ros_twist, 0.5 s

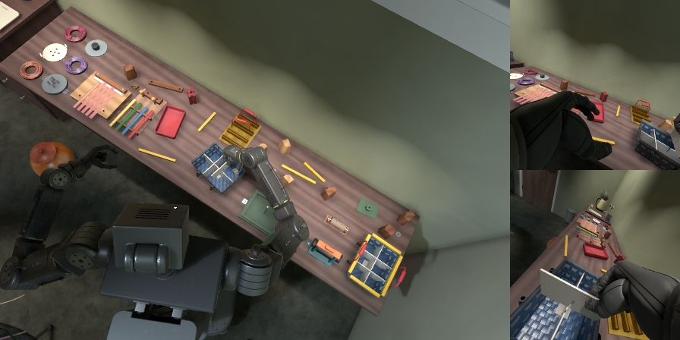R 510 -66 154, -13 16 -98, 66 75 4, 0, tips 12 30 104, 20 40 105, 5 42 105, -8 34 48, -18 34 44. L 400 330 262, 21 -79 -58, -97 -26 0, 46, tips 13 -10 104, 20 -69 105, 6 -68 105, -9 -33 56, -18 -33 50. Base. Camera 15 -140 1370, 37 -4 -93, 15 -98 10

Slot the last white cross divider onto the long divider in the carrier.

right_twist: {linear: {x: -0.001, y: 0.000, z: -0.088}, angular: {x: 0.01, y: 0.02, z: 0.00}}
right_gripper: {position: 0.000}
right_thumb: {thumb_x: 0.000, thumb_y: 0.000, thumb_z: 0.000}
right_index: {index_x: 0.000, index_y: 0.000, index_z: 0.000}
right_middle: {middle_x: 0.000, middle_y: 0.000, middle_z: 0.000}
right_ring: {ring_x: 0.000, ring_y: 0.000, ring_z: 0.000}
right_little: {little_x: 0.000, little_y: 0.000, little_z: 0.000}
left_twist: {linear: {x: 0.000, y: 0.000, z: 0.000}, angular: {x: 0.00, y: 0.00, z: 0.00}}
left_gripper: {position: 0.046}
left_thumb: {thumb_x: 0.000, thumb_y: 0.000, thumb_z: 0.000}
left_index: {index_x: 0.000, index_y: 0.000, index_z: 0.000}
left_middle: {middle_x: 0.000, middle_y: 0.000, middle_z: 0.000}
left_ring: {ring_x: 0.000, ring_y: 0.000, ring_z: 0.000}
left_little: {little_x: 0.000, little_y: 0.000, little_z: 0.000}
cmd_vel: {linear: {x: 0.000, y: 0.000}, angular: {z: 0.000}}
